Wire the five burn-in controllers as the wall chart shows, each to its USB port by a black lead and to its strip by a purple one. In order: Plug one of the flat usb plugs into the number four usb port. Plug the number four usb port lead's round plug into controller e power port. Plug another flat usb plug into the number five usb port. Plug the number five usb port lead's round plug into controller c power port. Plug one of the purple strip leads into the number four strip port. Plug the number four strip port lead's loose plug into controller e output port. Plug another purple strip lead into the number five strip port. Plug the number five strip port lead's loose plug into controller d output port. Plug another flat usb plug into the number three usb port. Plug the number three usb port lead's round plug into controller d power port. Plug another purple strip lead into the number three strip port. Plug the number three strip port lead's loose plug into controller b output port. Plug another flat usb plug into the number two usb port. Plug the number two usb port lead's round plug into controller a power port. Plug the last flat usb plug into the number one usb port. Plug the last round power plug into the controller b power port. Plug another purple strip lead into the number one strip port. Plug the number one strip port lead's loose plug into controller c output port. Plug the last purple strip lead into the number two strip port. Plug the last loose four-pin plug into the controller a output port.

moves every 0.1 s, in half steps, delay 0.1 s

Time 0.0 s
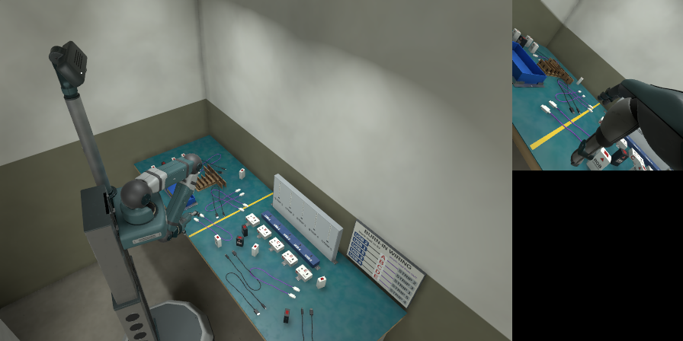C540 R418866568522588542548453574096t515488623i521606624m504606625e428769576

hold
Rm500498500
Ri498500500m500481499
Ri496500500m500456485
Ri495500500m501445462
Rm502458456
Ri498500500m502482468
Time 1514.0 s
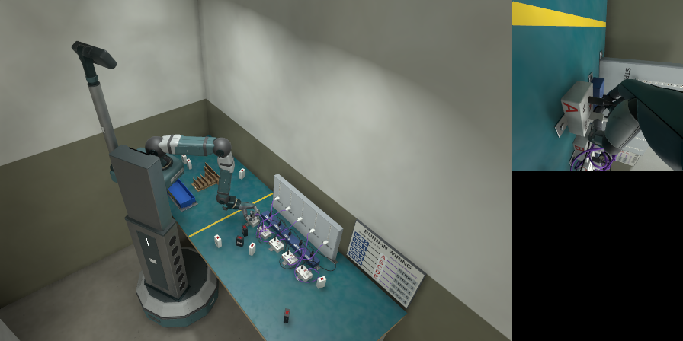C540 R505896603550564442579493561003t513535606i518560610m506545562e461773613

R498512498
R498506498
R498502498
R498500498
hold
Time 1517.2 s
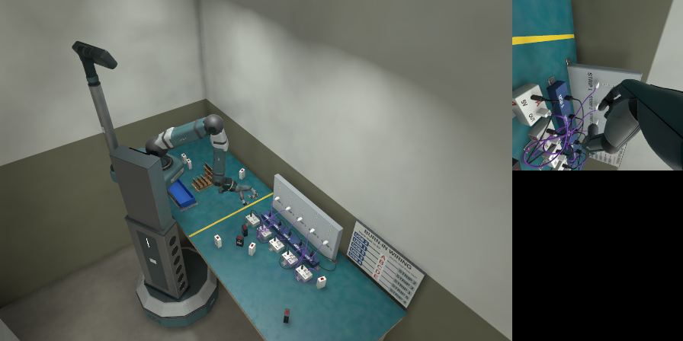C540 R500860608552565444576494564019t517523606i517570608m506544574e449736617

R494400499
R494402499
R494410499
R494422499
R494440499
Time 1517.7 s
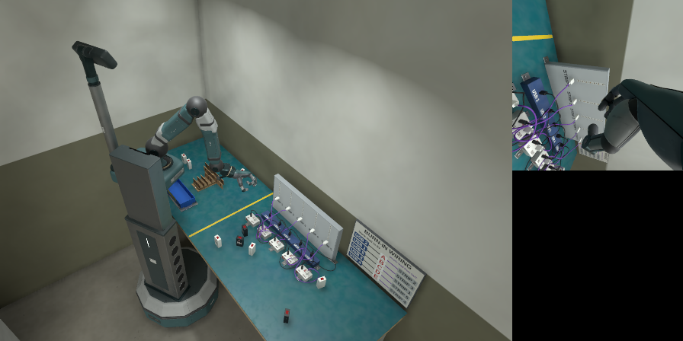C540 R498835608552565444576494564019t517523606i517570608m506544574e430714618

R496460499
R498478500
hold
hold
hold
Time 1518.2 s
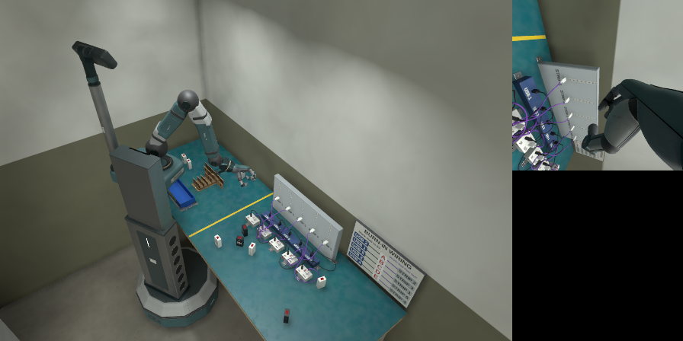C540 R497830608552565444576494564019t517523606i517570608m506544574e424710619

R502500500502502500500
R504500503508504499500
R505500509514506498500
R504500513520510499500
R506500515526512500500
R508500515529514499500
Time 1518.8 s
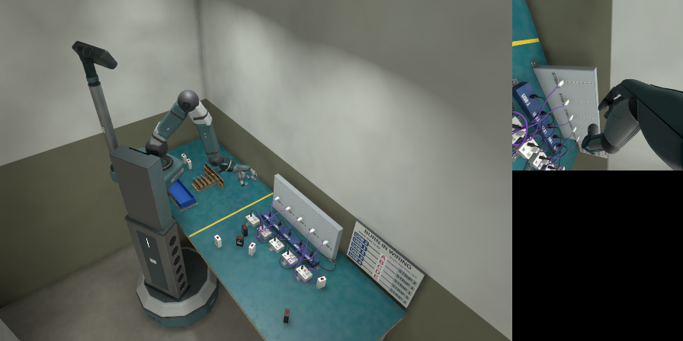C540 R498830610549571450580486558019t517523606i517570608m506544574e424710619

R507500517531516499500
R507500519533516499500
R507500519533516499500
R505502517533516499500
R505502517531516499500
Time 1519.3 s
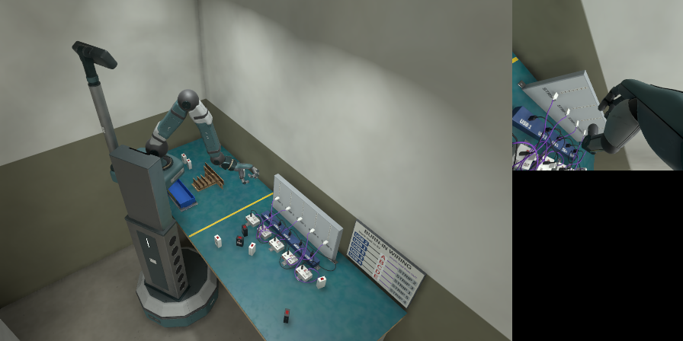C540 R500831615544583465587471540019t517523606i517570608m506544574e425710620

R505502517531516499500
R507502519533516499500
R505502519533516499500
R505502519530516501500
R505502519530516501500
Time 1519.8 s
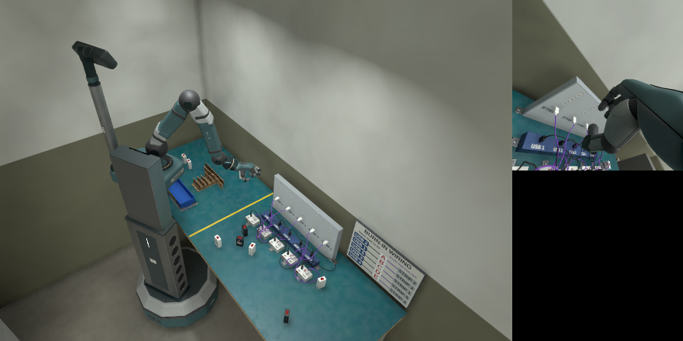C540 R501831621540590485591462517019t517523606i517570608m506544574e426711621

R505502519532516501500
R503502517533516499500
R503502517531516499500
R503504519530516501500
R503504519532516501500
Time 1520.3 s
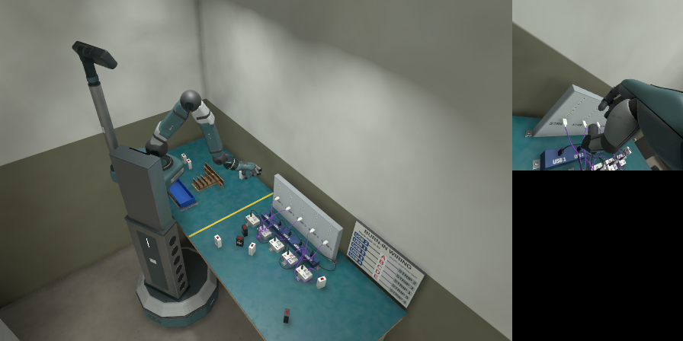C540 R502832626539592505592461493019t517523606i517570608m506544574e427712622

R503504519532516501500
R503504519532516501500
R503504519530516501500
R501504518530516501500
R501502518532516501500
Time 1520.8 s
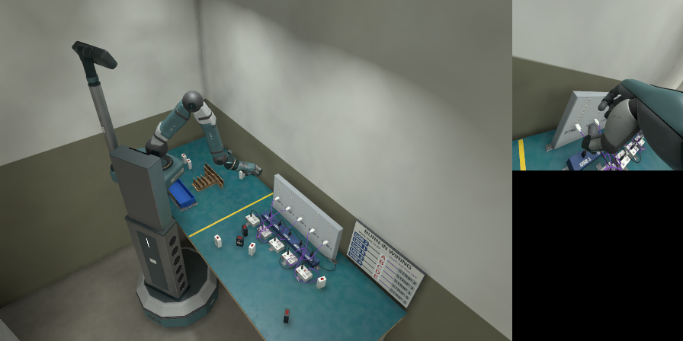C540 R503833632541588526589468469019t517523606i517570608m506544574e430713623

R501504518532516501500
R503504519532514501500
R503506521532514501500
R501506520532514503500
R499504518532514503500
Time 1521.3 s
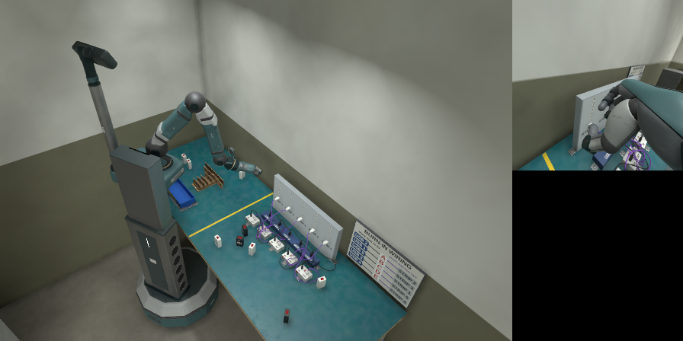C540 R504834637545578544584481449019t517523606i517570608m506544574e432716625

R499504518530514503500
R499506518528512503500
R501504516524510502500
R500502510518508501500
R499502506512506502500
